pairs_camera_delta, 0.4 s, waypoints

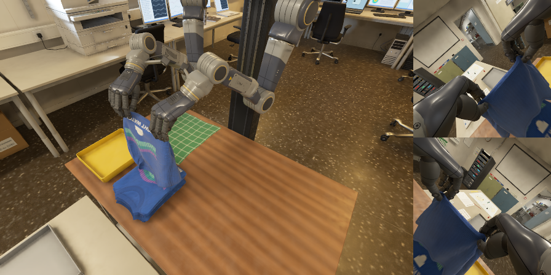R -256 -81 677, -10 87 48, -32 42 -85, 1, tips 15 43 121, 22 59 125, 4 59 124, -12 56 121, -28 57 109. L -132 -13 605, -23 80 55, 81 -15 56, 2, tips 16 -41 123, 20 -59 125, 4 -57 126, -12 -52 122, -28 -53 109. Base. Camera 1514, 1 -73 -68

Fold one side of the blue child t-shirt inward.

R: position x=+18 y=-21 z=+11 rotation rx=+0.7 ry=+0.0 rz=+0.0 grip=-1 thumb thumb_x=+2 thumb_y=+8 thumb_z=-3 index index_x=-1 index_y=-8 index_z=-3 middle middle_x=+0 middle_y=-2 middle_z=-1 little little_x=+0 little_y=+0 little_z=+0 | L: position x=+18 y=-21 z=+10 rotation rx=+0.7 ry=+0.6 rz=-0.7 grip=-2 thumb thumb_x=+0 thumb_y=-12 thumb_z=-5 index index_x=+0 index_y=+10 index_z=-4 middle middle_x=+1 middle_y=+4 middle_z=-2 ring ring_x=+0 ring_y=+0 ring_z=+0 little little_x=+0 little_y=-1 little_z=+0 | base forward=+0 left=+0 turn_left=+0.0
